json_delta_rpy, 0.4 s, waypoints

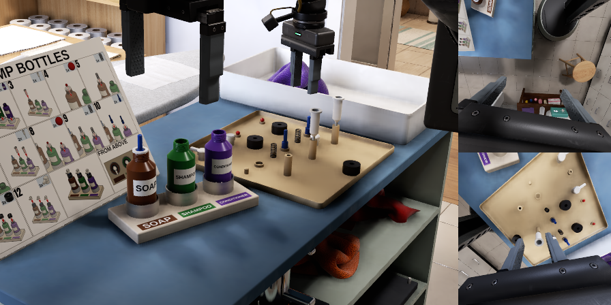R 407 -344 180, 0 0 -100, 81 -59 0, 44. L 389 359 405, 0 0 -100, -91 42 0, 110. Base. Camera 80 1046 650, 30 -86 -40, -94 -34 3

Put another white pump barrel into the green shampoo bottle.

{"right": {"position": {"x": -19.9, "y": -34.5, "z": -32.1}, "rotation": {"roll": -0.3, "pitch": 0.0, "yaw": 0.5}}, "left": {"position": {"x": 0.8, "y": 0.0, "z": -0.2}, "rotation": {"roll": 0.1, "pitch": 0.0, "yaw": 0.0}}}
